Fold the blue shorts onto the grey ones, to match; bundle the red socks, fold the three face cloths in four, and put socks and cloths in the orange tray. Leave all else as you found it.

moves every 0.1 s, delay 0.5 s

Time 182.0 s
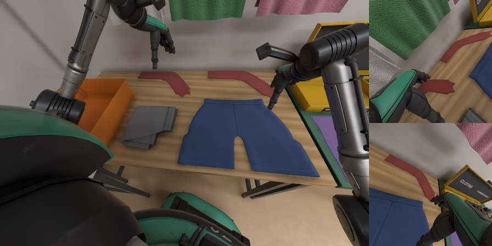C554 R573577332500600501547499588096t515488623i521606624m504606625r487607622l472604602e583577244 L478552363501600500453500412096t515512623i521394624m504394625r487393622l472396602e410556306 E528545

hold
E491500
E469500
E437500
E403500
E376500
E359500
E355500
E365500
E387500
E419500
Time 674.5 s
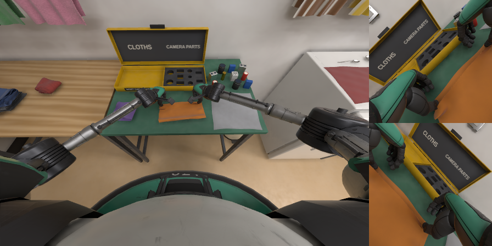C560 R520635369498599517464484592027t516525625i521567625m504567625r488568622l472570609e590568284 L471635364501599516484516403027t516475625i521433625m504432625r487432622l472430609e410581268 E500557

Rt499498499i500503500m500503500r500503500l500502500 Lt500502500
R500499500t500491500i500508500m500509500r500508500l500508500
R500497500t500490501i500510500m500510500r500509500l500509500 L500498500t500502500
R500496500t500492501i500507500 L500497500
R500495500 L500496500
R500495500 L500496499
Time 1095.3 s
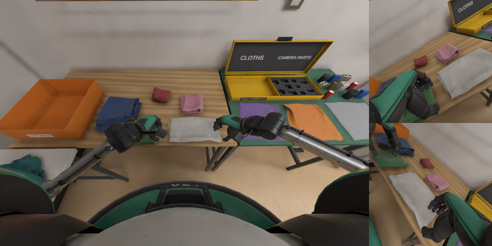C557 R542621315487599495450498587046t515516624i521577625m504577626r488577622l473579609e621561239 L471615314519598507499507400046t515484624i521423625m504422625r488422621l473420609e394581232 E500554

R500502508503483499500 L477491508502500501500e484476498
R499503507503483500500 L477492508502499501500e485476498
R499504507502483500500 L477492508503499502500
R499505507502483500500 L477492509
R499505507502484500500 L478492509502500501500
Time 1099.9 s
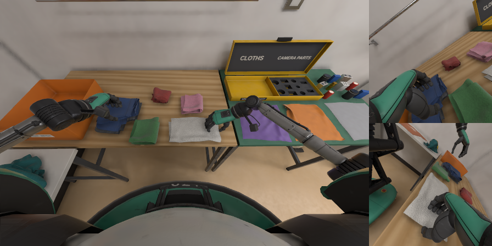C557 R541637329491600500400491501046t515516624i521577625m504577625r488577622l473579609e606575259 L430601330511597521499521402046t515484624i521423625m504422625r488422621l473420609e376551226 E500554

hold
R500503500i500495500r500495500l500495500
R498503500t500505500i500495500m500495500r500495500l500495500
R497503500i500495500m500495500r500495500l500495500
R497503499t500504500i500495500m500495500r500495500l500495500
R497503499t500505500i500495500m500495500r500495500l500495500
R497503500i500495500m500495500r500495500l500495500
R497503500t500505500i500495500m500496500r500495500l500495500
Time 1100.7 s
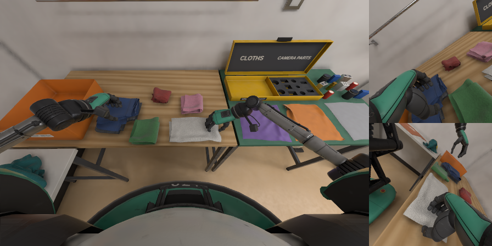C557 R541637329491600501400491501039t515519624i521572625m504573625r488572622l473573609e606576259 L430601330511597521499521402046t515484624i521423625m504422625r488422621l473420609e376551226 E500554

R497503499t500505500i500495500m500496500r500495500l500495500
R497503499t500505500i500495500m500496501r500495500l500495500
R497503500t500505500i500495500m500496501r500495500l500495500
R497503500t500505500i500495500m500496501r500495500l500495500
R497503499t500506500i500495500m500496501r500495500l500495500
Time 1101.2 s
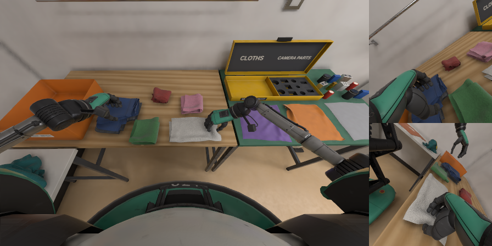C557 R539637329490600501400490501026t515524624i521565625m504565625r488564622l473566609e605576259 L430601330511597521499521402046t515484624i521423625m504422625r488422621l473420609e376551226 E500554

R497503499t500506500i500495500m500496501r500495500l500495500
R497503500499500499500t500507499i500495500m500495500r500494500l500495500
R496503500t500504499i500495500m500495500r500494500l500495500
R496504499i500494500m500495500r500494500l500495500
R497503499i500494499m500495500r500495499l500495500
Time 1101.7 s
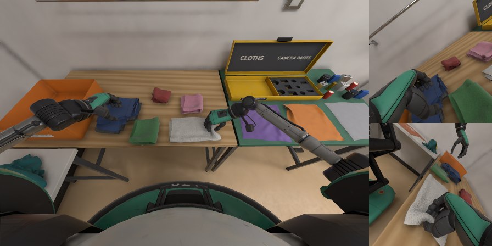C557 R537637329490600501400490501014t515529625i521558625m504558625r488557622l473558609e604577260 L430601330511597521499521402046t515484624i521423625m504422625r488422621l473420609e376551226 E500554

Ri500494499m500495500l500497500
Rm500495500
Rt500512498i500497499m500499500
Rt501523494i499492497m501496498
Rt503533490i498488495m501494497
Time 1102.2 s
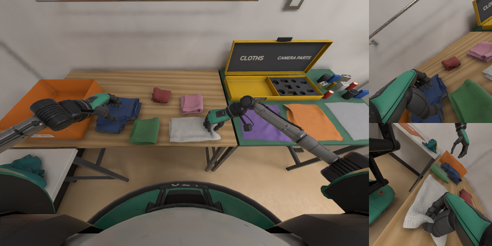C557 R535636329491600500400491501011t515526626i521551626m504552625r487549622l473550609e603577261 L430601330511597521499521402046t515484624i521423625m504422625r488422621l473420609e376551226 E500554

Rt503536487i498485493m501493496
Rt503534488
hold
hold
hold
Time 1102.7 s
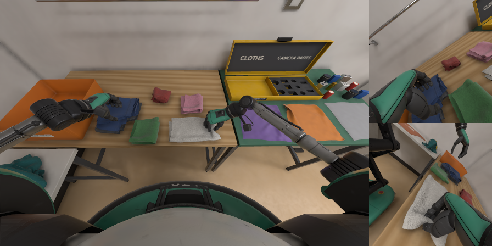C557 R535636329491600500400491501008t515527626i521549625m504551626r487547621l473549609e603577261 L430601330511597521499521402046t515484624i521423625m504422625r488422621l473420609e376551226 E500554

R499497500500500497500
R497493499500500495500
R495489499499500494500m500491496
R493485500499500493500
R491482500500500493500
R489482500500499494500
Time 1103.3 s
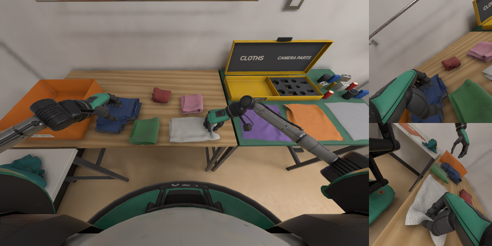C557 R535636329491600500400491501005t518531625i521551626m505552626r487547621l473549609e603577261 L430601330511597521499521402046t515484624i521423625m504422625r488422621l473420609e376551226 E500554

R488483500500500494500t500530488
R487484500500500495500
R487486500500500496500
R489489500500500497500
R493494500500500498500
